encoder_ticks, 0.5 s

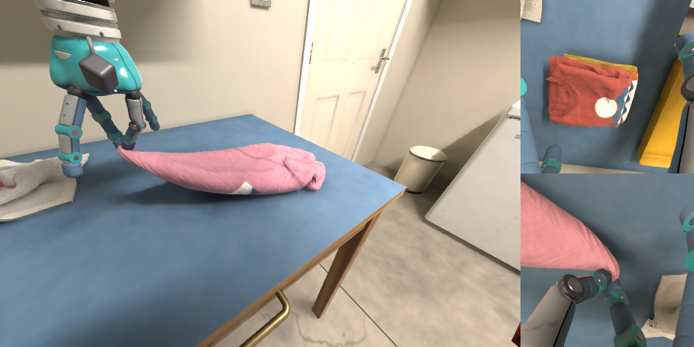R joints 94 24 -83 84 91 -73 25, 467 23 137, 9 12 -99, 58 80 16, 0, tips 0 -4 124, 75 0 122, 0 3 127, -75 0 122. L joints 64 88 -32 109 -73 112 -79, 379 411 318, 0 0 -100, -51 -86 0, 126, tips 0 73 123, 93 0 112, 0 -72 123, -93 0 112. Torso joints 436. Base. Head -29 34. Camera 154 -42 247, 72 -39 -57, -48 -88 0
3116,2320,1106,3007,3084,1220,2333,0,0,-4,124,75,0,122,0,3,127,-75,0,122,2772,3047,1683,3288,1213,3322,1152,126,0,73,123,93,0,112,0,-72,123,-93,0,112,436,0,0,2048,1723,2440

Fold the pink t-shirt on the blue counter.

3073,2192,1101,2875,3051,1266,2316,0,0,25,100,76,0,122,0,-43,84,-75,0,121,2766,3048,1682,3291,1210,3316,1151,126,0,72,123,96,0,108,0,-72,123,-96,0,108,439,0,0,2048,1723,2439
